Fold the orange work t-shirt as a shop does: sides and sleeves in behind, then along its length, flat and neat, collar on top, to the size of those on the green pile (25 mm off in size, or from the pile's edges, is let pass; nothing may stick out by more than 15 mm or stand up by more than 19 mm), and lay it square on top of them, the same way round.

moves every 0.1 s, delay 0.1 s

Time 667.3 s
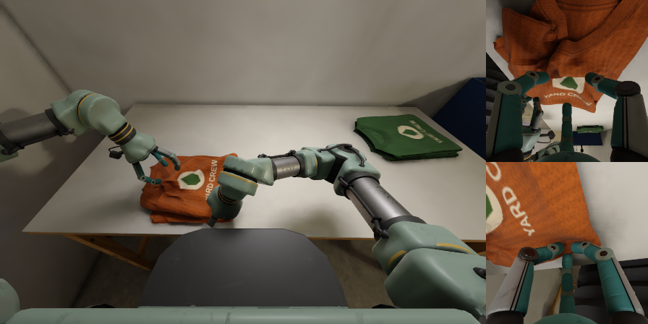C549 R479623305469595509549523416013t500486646i513509647m488508647e563581319 L436607335537593500453519586065t500540647i536480647m465480646e367550282 E500548

Ri509505504 L514511495i499499500
L513510496
L513509496
Ri509505504 L513508497
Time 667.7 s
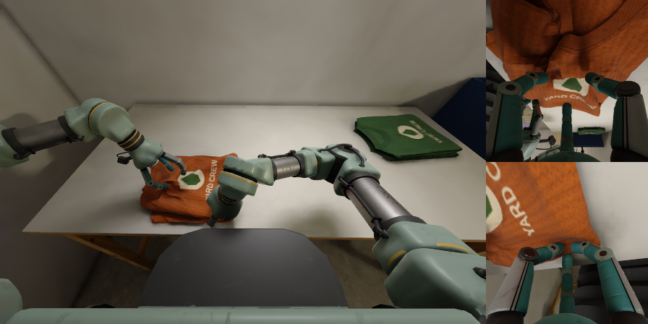C549 R479623304469595509549523416012t500486646i512508647m488508647e563581319 L440611334537593500453519586065t500540647i535479647m465480646e368552284 E500548

L512508498
L511507498
Ri508505503
hold
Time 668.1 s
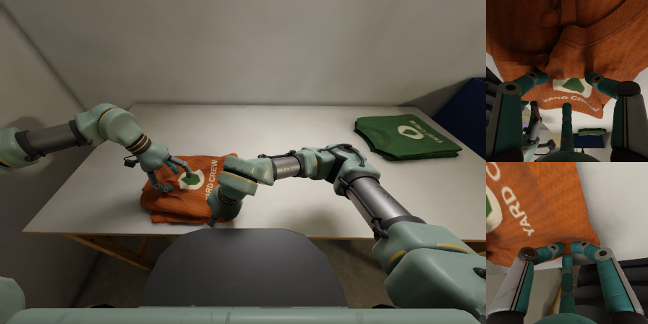C549 R479623304469595508549523416012t500486646i512508647m488508647e563581319 L443614334537593500453519586065t500540647i535479647m465480646e370554286 E500548

Ri508504503
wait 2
L501501501497500500500
L501502502494500501500
L501504503492500501500
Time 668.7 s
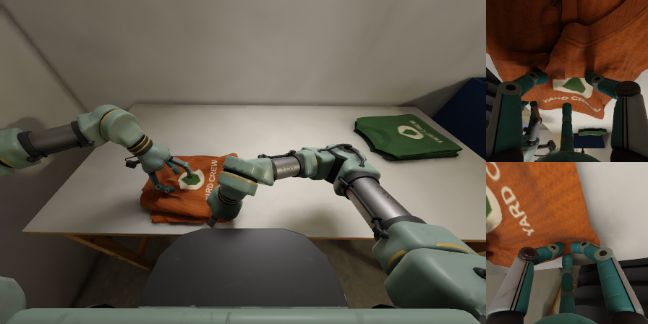C549 R479623304469595508549523416012t500486646i512507647m488508647e563581319 L444615333538593500453519586065t500540647i535479647m465480646e370554286 E500548

L501504503491500501500
Ri508504503 L501504503491500501500
L501504502491500501500
L501504502491500501500
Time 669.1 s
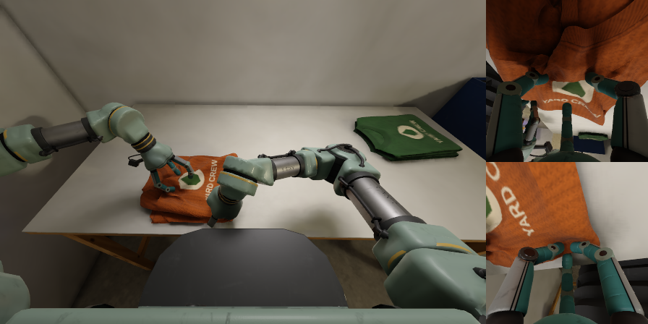C549 R479623304469595508549523416012t500486646i512507647m488508647e563581319 L444617334537593491453527584065t500540647i535479647m465480646e373554290 E500548

L502504503491500501500
L501504503491500501500
L501504503491500501500
L501504503491500501500
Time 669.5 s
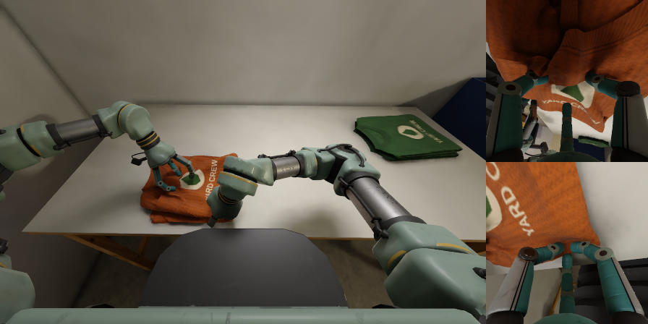C549 R479623304469595508549523416012t500486646i512507647m488508647e563581319 L444618335536591481452535581065t500540647i535479647m465480646e376555294 E500548

Ri508503503 L502504502491500501500t500502500i502499500m498499500
L502502501493500501500
L502500499496501501500t500504500i503499500m496498500
L502498498498501501500t500505500
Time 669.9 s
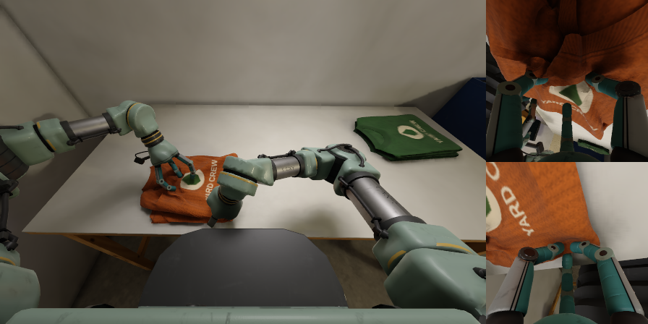C549 R479623304469595508549523416012t500486646i512507647m488508647e562581319 L444620336535589472452543577067t500541646i536479647m464479646e380555298 E500548

L502497497498500501500t500506500i503498500m497498500
Ri507504504 L503497497498500501500t500507500m497498500
Lt500508500i504498499m497498500
L503498498498500500500t500507501i503498500m497498501
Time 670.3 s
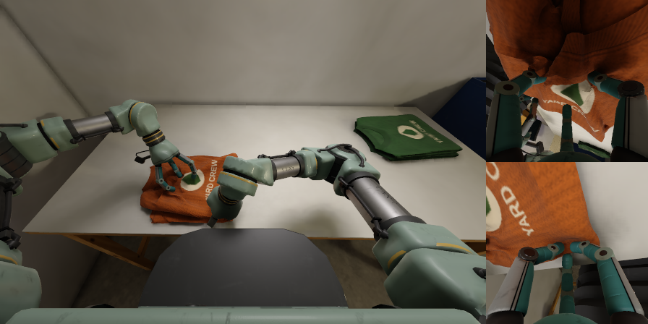C549 R479623304469595508549523416012t500486646i513507647m488508647e562581319 L444619335534589469452544576075t500545646i539477647m461478646e381555299 E500548

L502497498498500500500t500508500i504498500m496498500
L502497497t500507500
Ri507504503 L502498497498501501500t500509500i504498500m496498500
L503498497
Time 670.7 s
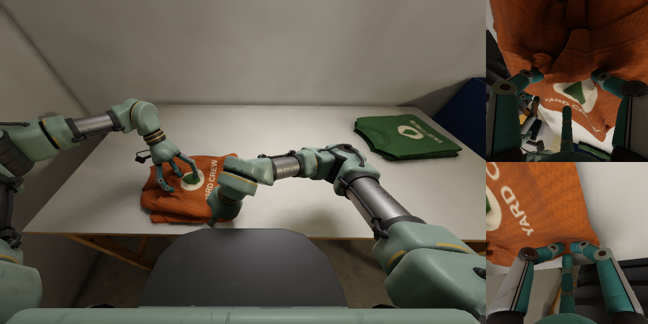C549 R479623304469595508549523416012t500486646i512507647m488508647e562581319 L445619335534588468452546575084t500551646i543475647m457475647e382554300 E500548

L503498498498500501500t500509500i504498500m496498500
L502498498498500501500
L502498498t500509500i504498500m497498500
L502498498498500500500
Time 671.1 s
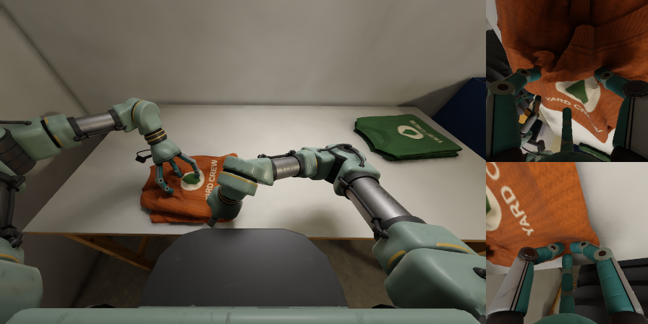C549 R479623304469595508549523416012t500486646i512507647m488508647e562581319 L446618334533588466452547574093t500556646i546473647m453473647e382554301 E500548

Ri507504502 L502498498498500500500t500509500i503498500m497498500
L502498498498500501500
L502498498498500501500t500509499i503498500m496498500
L502498498498500501500
